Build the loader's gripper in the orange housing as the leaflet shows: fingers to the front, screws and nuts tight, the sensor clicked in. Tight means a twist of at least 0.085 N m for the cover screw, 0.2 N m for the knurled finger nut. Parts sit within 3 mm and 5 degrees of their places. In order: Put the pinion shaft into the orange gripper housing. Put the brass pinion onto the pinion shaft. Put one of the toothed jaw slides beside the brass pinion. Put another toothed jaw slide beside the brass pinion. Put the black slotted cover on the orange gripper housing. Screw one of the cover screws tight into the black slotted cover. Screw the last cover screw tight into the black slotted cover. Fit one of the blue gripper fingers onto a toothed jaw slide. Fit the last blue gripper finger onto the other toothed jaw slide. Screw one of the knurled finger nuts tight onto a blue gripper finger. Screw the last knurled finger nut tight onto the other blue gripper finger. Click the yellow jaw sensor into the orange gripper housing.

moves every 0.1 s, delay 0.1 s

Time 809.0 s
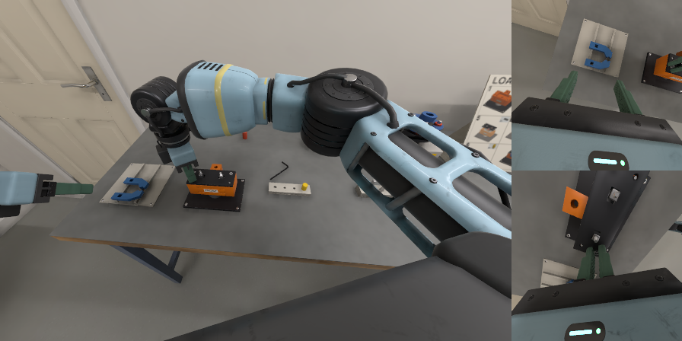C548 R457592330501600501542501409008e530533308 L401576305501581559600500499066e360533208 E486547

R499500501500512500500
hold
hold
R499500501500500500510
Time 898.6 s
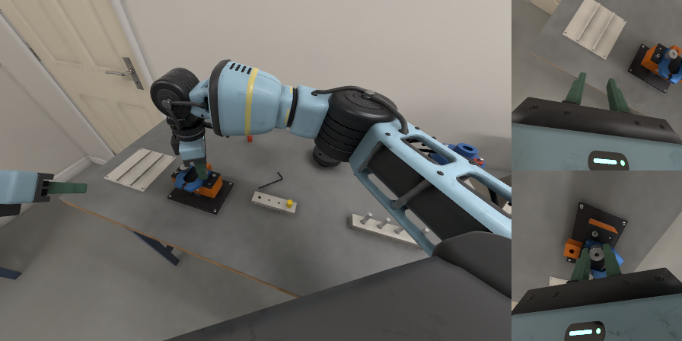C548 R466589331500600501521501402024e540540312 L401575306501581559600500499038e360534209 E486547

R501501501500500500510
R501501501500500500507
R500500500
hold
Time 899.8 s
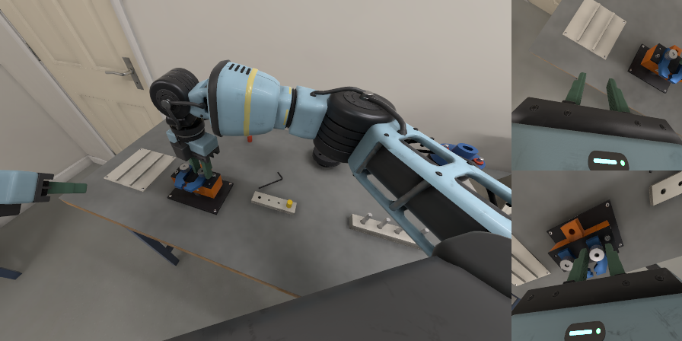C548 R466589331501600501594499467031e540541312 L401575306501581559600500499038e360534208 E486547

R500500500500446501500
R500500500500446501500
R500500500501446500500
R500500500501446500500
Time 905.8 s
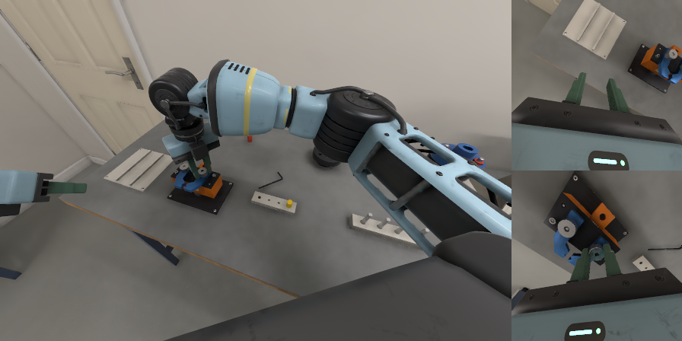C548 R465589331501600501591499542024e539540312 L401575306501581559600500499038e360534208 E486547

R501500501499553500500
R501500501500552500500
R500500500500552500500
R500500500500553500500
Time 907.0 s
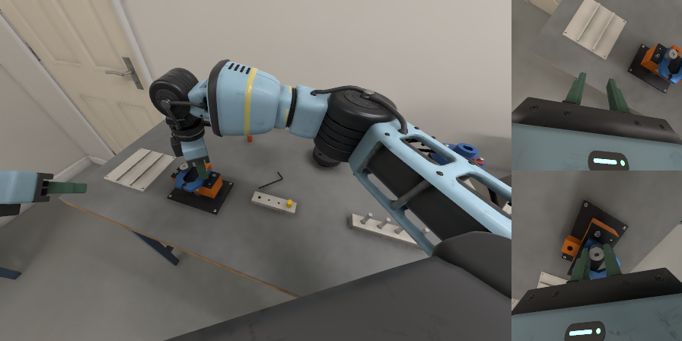C548 R466589331501600501536500407024e540540312 L401575306501581559600500499038e360534208 E486547

R500500500500500500510
R500500500500500500507
hold
hold
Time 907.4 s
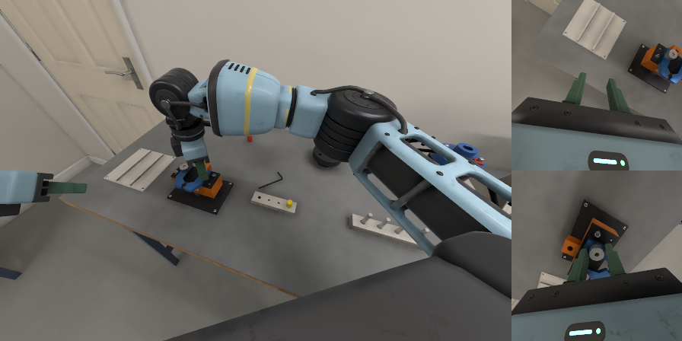C548 R466589331501600501536500407031e540540312 L401575306501581559600500499038e360534208 E486547

R500500500500496500500
R500500500500478500500
R500500500500459500500
R500500500500450501500
R500500500501448501500
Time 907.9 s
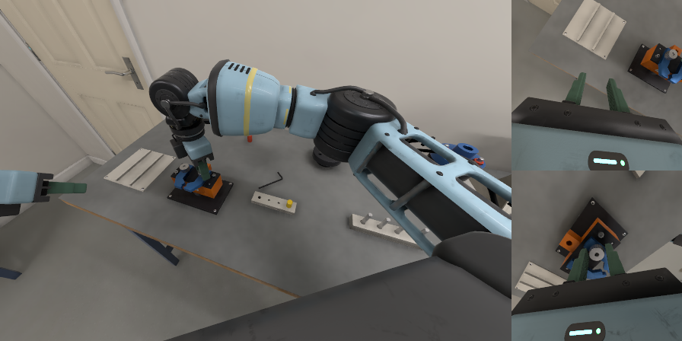C548 R466589331501600501570500428031e540540312 L401575306501581559600500499038e360534208 E486547

R500500500501447500500
R500500500501447500500
R499500500500447500500
R500500500500447500500
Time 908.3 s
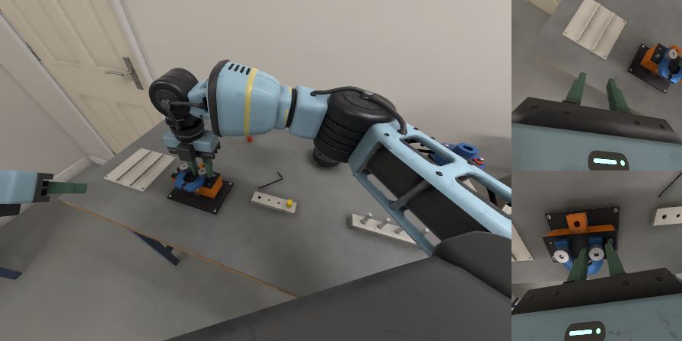C548 R466589331501600501599499488031e540541312 L401575306501581559600500499038e360534208 E486547

R500500500500447501500
R500500500500448501500
R500500500501448500500
R500500500501447500500
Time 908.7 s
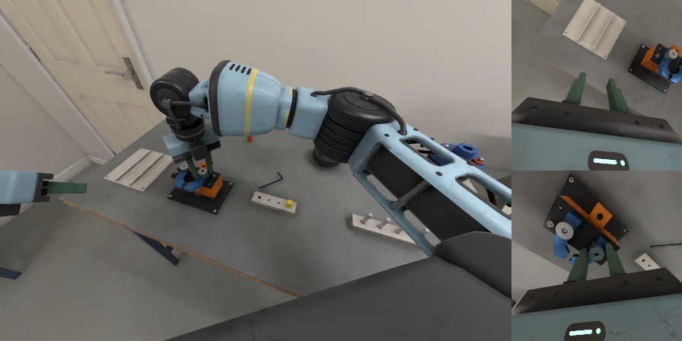C548 R466589331501600501579499561031e540541312 L401575306501581559600500499038e360534208 E486547

R500500500500447500500
R500500500500451500500
R500500500500469500500
hold
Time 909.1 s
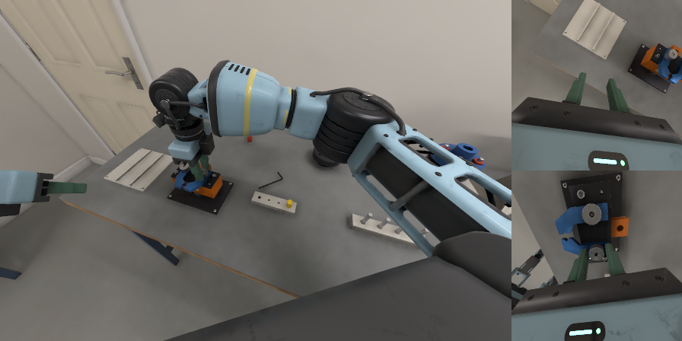C548 R466589331501600501515499599031e539541312 L401575306501581559600500499038e360534208 E486547

hold
hold
R500501500500478501500
R500501500500457501500
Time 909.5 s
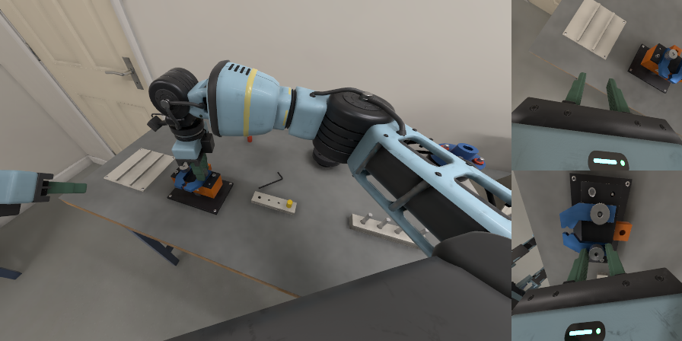C548 R466589331501600501505499600031e539541312 L401575306501581559600500499038e360534208 E486547

R500500500501448500500
R500499500501447500500
R500500500500447500500
R500500500500448500500
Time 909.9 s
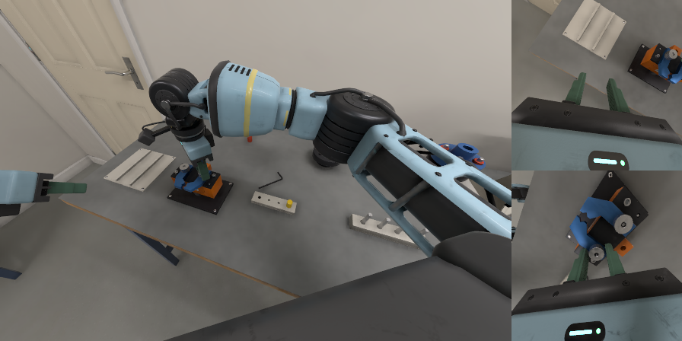C548 R466589331501600501432500573031e540541312 L401575306501581559600500499038e360534208 E486547

R500500500500448500500
R500500500500447500500
R500500500500447501500
R500500500501448501500
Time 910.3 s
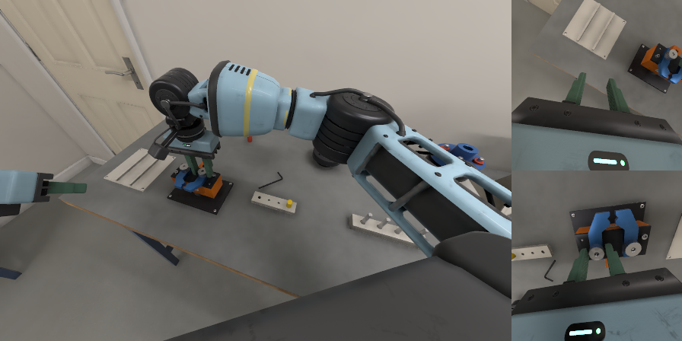C548 R466589331501600501401501514031e539541312 L401575306501581559600500499038e360534208 E486547

R500500500501448500500
R500500500501447500500
R500500500500447500500
R500500500500451500500
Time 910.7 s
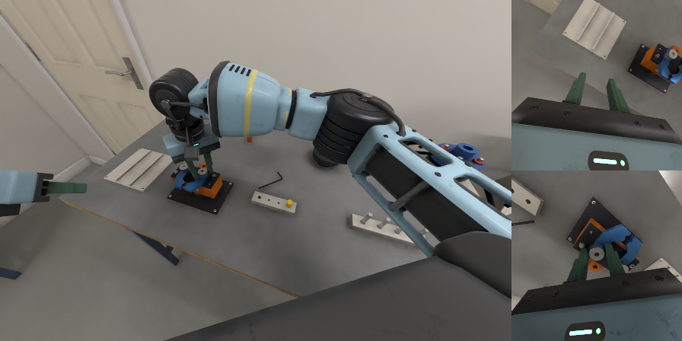C548 R466589331500600501426501433031e540542312 L401575306501581559600500499038e360534208 E486547

R500500500500469500500
R500500500
R500500500500498500500
hold
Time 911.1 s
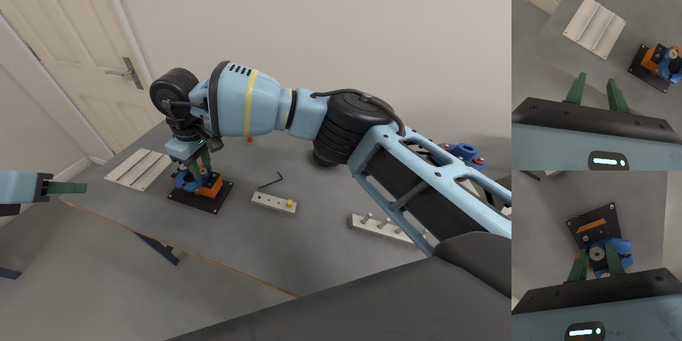C548 R466589331501600501455501411031e540542312 L401575306501581559600500499038e360534208 E486547

hold
R500500500500501500469
hold
hold
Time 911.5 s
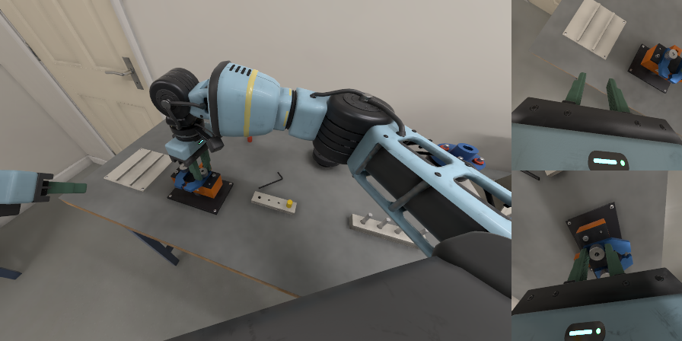C548 R466589331501600501455501411024e540542312 L401575306501581559600500499038e360534208 E486547

hold
R500500500500503500500
R500500500500521500500
R500500500500541500500
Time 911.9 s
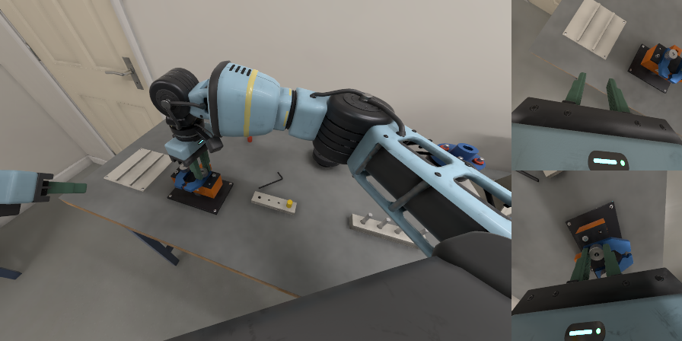C548 R466589331501600501444501417023e540542312 L401575306501581559600500499038e360534208 E486547

R500500500500551500500
R500500500499553500500
R500500500499553500500
R500500500499552500500
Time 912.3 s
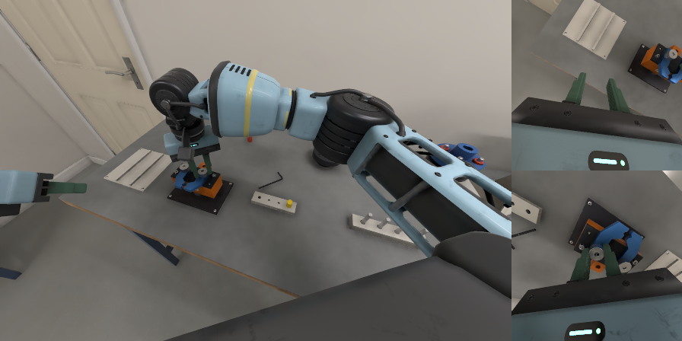C548 R466589331501600501402501479023e540542312 L401575306501581559600500499038e360534208 E486547

R500500500500552500500
R499500500500553500500e499496500
R499500500499553500500
R500500500499553500500
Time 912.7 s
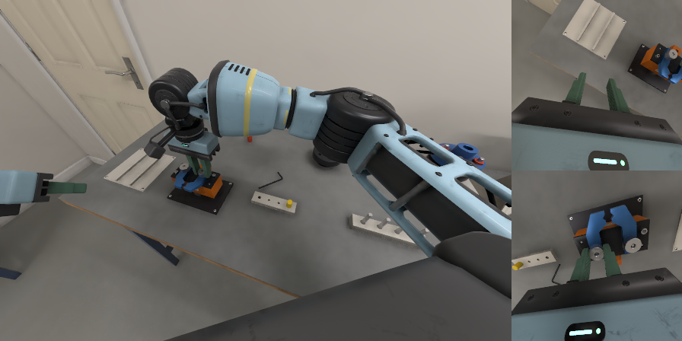C548 R466589331501600501411500545023e539541312 L401575305501581559600500499038e360534208 E486547

R500500500500552500500
R500500500500553500500
R499500500500553500500
R499500500500549500500
